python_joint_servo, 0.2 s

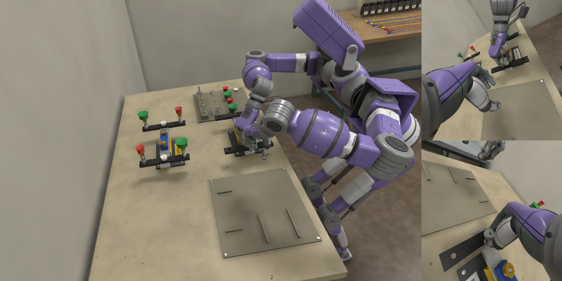R joints 123 25 -85 111 63 -71 55, 500 59 95, 0 0 -100, 81 58 0, 10, tips 17 28 124, 16 63 125, 6 45 62, -10 43 55. L joints 135 65 -82 95 118 -79 -35, 506 247 196, 0 0 -100, -38 93 0, 42, tips 15 -18 124, 24 -75 126, 6 -75 125, -10 -40 66. Torso joints 349. Base. Camera 706 982 825, -5 -80 -60, -99 13 -9
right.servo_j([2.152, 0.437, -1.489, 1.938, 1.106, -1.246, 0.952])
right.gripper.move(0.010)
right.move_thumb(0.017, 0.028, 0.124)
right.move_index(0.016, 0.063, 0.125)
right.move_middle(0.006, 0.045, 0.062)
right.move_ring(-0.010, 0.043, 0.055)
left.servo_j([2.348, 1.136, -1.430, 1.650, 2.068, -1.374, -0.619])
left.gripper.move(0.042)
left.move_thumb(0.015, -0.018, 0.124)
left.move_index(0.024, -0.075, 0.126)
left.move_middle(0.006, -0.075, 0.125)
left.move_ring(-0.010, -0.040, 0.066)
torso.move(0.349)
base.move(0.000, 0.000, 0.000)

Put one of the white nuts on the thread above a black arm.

right.servo_j([2.142, 0.437, -1.494, 1.940, 1.093, -1.242, 0.956])
right.gripper.move(0.000)
right.move_thumb(0.017, 0.044, 0.120)
right.move_index(0.018, 0.047, 0.120)
right.move_ring(-0.010, 0.043, 0.056)
left.move_thumb(0.015, -0.019, 0.124)
